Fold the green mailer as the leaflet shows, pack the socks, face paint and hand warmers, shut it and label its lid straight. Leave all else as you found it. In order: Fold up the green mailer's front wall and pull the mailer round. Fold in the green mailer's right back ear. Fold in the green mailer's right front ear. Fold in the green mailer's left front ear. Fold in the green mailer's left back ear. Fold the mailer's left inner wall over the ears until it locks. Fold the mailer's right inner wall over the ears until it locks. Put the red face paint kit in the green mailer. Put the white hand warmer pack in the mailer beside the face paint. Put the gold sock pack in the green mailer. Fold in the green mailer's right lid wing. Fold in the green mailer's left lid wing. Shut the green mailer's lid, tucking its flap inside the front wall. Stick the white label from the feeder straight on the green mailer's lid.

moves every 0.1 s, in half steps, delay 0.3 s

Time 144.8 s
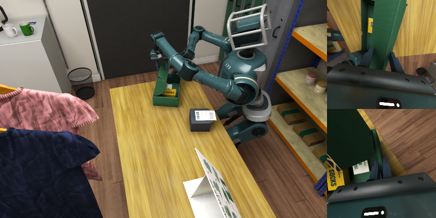C545 R504758589446584507513500599009e556712658 L493723564512599498402512518045e525684503

hold
hold
hold
R500502500500500500500
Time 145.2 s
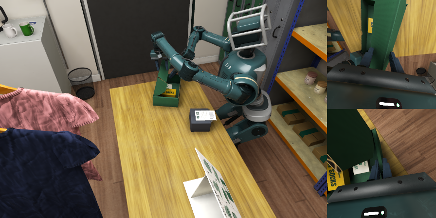C545 R504758589446584507513500599009e556712658 L493723564512599498402513518045e525684503

R500500500
R503494498
R514478497e502478499
R527462499497500499500e508472507
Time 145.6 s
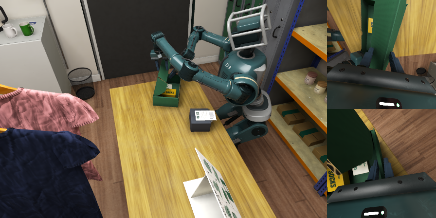C545 R504758590446584508514500599015e556712657 L493723564512599498402513518045e525684503

R533448509493500499500
R536446523487500498500
R531460547478500498500
R519476563470498496500
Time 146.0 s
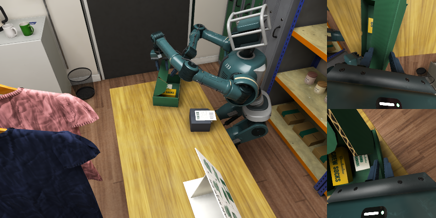C545 R508752589446584507514501599015e557708658 L493724564512599498402513518045e525684503

R504490564467496494500
R488496553466494489500
R468504537471492485500
R456508523471488482500
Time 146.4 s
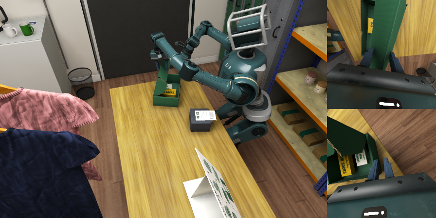C545 R513744600448585491514518597015e570708671 L493724564512599498402513518045e525684503

R451512514472486479500
R449510515472488479500
R448510514472488479500 L500506500501500502500
R451510514472486479500 L502508499500500504500
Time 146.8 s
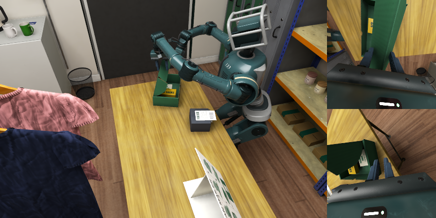C545 R506745607459586469510538592015e580713677 L493724564512599498402513518045e525684503

R450510513470486480500 L503510498501500506500
R449510511471488482500 L506510499501500506500
R451518498471488482500 L506512499502500508500
R452530481471486485500 L508512498502500508500
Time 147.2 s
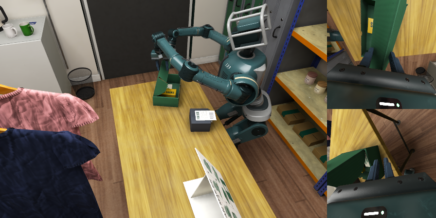C545 R496747610477582448509555583015e574718674 L494724564510599498402511518045e525684502

R452546460470486487500e439530438 L508512498500500509500
R457554441472486491500 L510514497500500509500
R465550426478490494500 L512518498502500512500
R472540415484494495500 L517524497503500517500e507488468
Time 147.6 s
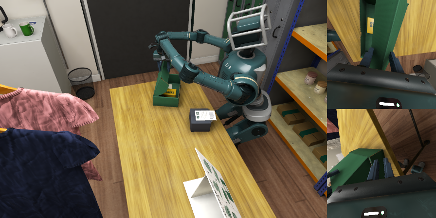C545 R485752608493570429509571569015e563723665 L496725564505600500402505518045e525683498

R485526412 L520530495503500526500
R496514417497500499500 L525536495503500530500
R504508438500500500500 L527542494505502534500
R506504462 L523542496506502535500
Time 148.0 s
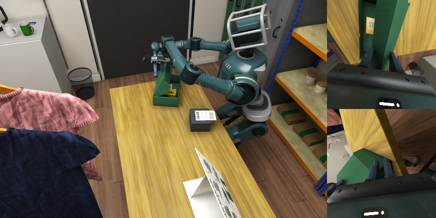C545 R478761591502558419508581558015e552730650 L499729563493600501402493517045e526681493

R505502484 L520544495505500536500
L516542496505500536500
L514540497504500532500
L514536497505500525500
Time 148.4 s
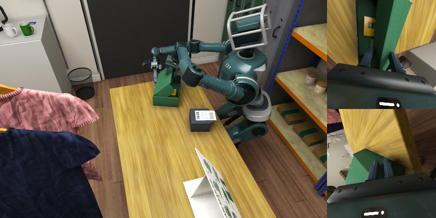C545 R479762579502558419508581558015e550733645 L504736562468595506407467517045e528678485

L512530498501500511500
L512520498498500492500
L512512498493500476500
L514508497493500467500
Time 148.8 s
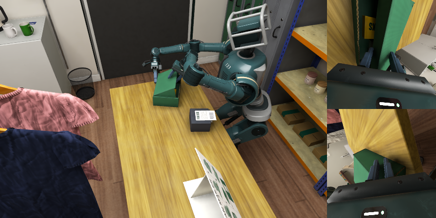C545 R479763579502558419508581558015e550733646 L508743562448585510416447515045e529677484

L512506498494502465500
L512506498494502465500
L508508498496500472500
L506508499496500481500
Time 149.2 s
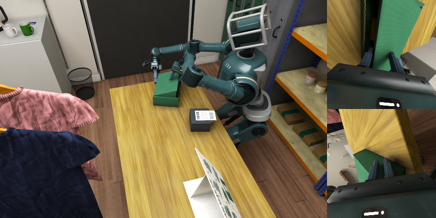C545 R479763579502558419508581558015e550733646 L511745561463593507409462516046e528679484

R500500500
hold
hold
L503512498496500489504
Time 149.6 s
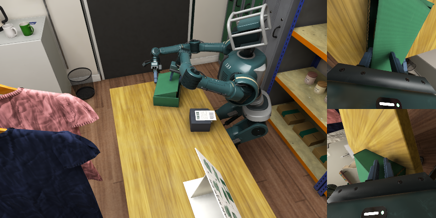C545 R480762579502558419508581558015e550733646 L512745561477597505404476517047e527681484

L506514499496500484500e496506509
L502514499495500480500
L502518499494500473500
L502522499495500471500
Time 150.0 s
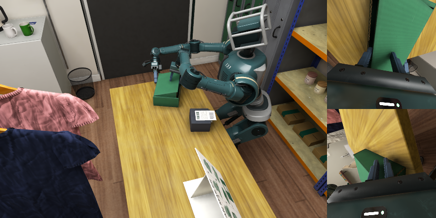C545 R480762579502558419508581558015e550733646 L512746561480598504404479517052e526682484

L502528499496500472500
L500530500496502477500
L499532498495502482507
L499526498
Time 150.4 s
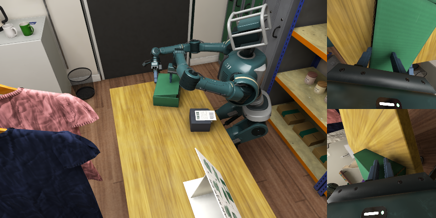C545 R480762579502558419508581558015e550733646 L513748561495600502402495517054e525685486

L497514499499500494500
hold
hold
hold
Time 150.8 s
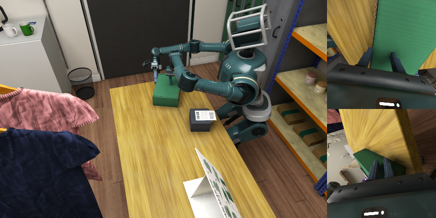C545 R480762579502558419508581558015e550733646 L513752561504600499402504518051e523689488

hold
R493494511 L498496501
R488484523 L498480501499498498500
R484468541504502500500e497466506 L498454501505494497500
R488452555508504502500 L501436502509488495500
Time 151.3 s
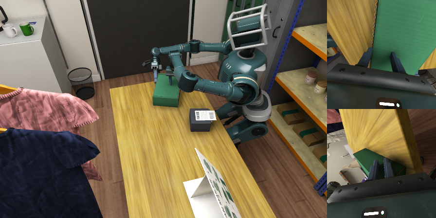C545 R480762579502558419508581558015e550733646 L513752561505600499402505518051e523689488

R495438565514506504500 L501436502511482491500
R503432563517506502500 L503446505512480489500
R504426548515504503500 L502460503510482490500
R504428532511504503500 L501476502508488493500
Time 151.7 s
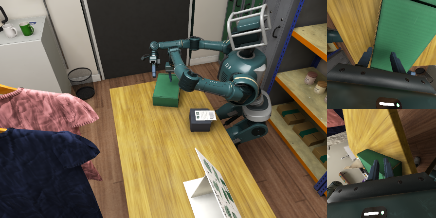C545 R477755589500561421509579561015e550727647 L513742561508600503401507512051e524686486

R503442517 L501490502
R501460506502500499500 L500496500502498499500
R499480498
hold
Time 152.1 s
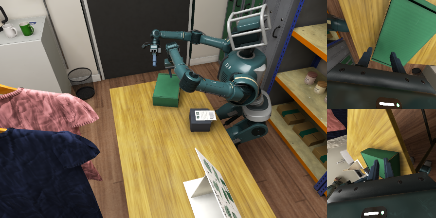C545 R478739598496569428510572568015e552718652 L514734561513598511401513502051e525685483

R500500500
hold
L500502500
hold
hold
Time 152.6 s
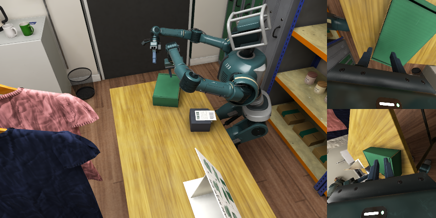C545 R478735598497569428510572569015e552715652 L514734561513598512401513502051e525685483

L501502502
hold
L500502500
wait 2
B500499502
B499494509
B497486519
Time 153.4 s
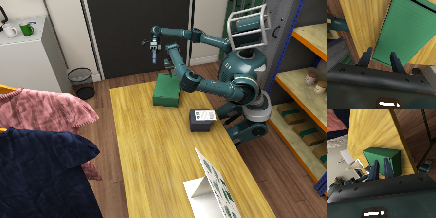C545 R478735598497569428510572569015e552715652 L514735562513598512401513502051e525685483

B496479529
B496474537
B496469543
B495466546
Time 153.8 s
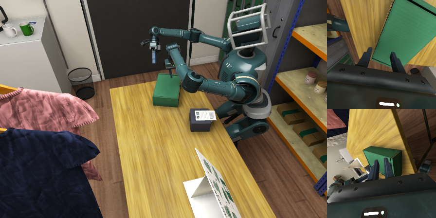C545 R477735597500569428507572569015e550715652 L515735561513598512401513498051e528685483

B495465548
B495467547
B495469545
B496472539
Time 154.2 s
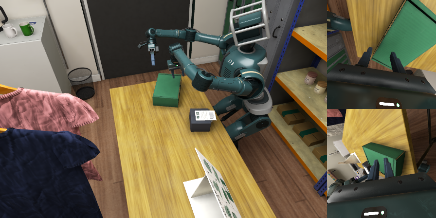C545 R476735591509569428498572569015e542715655 L518735561511598514402513485051e541685484

B497477533
B497483524
B498490514
R502500499 L500500500 B499496506
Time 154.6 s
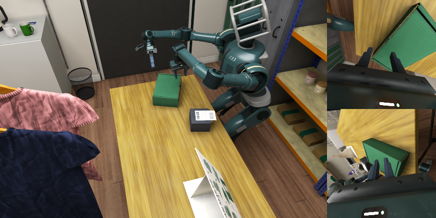C545 R476735585518569430490572568015e532715657 L522735561509598515405513473051e554685488

B499495507
B497489516
B495481527
B493474537
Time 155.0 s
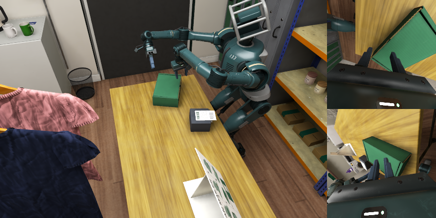C545 R476736583521569431487572568015e529715658 L522735560509598515406513469051e559685490

B492469543
B492467547
B492465549
B492466549
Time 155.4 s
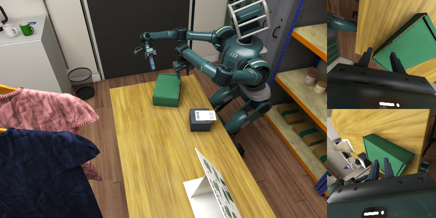C545 R478736579527569433481572567015e524715658 L526735560507598516409513461051e566685492

B492468546
B493472540
B494477533
B496483525
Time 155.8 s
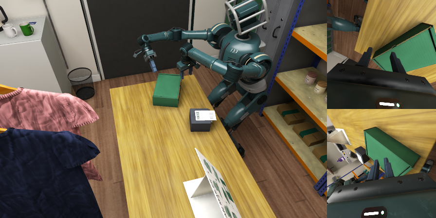C545 R481736573536569437472572563015e516715658 L531735561505598517415513448051e581685500

B497490515
B499496507
B499495507
B497489516
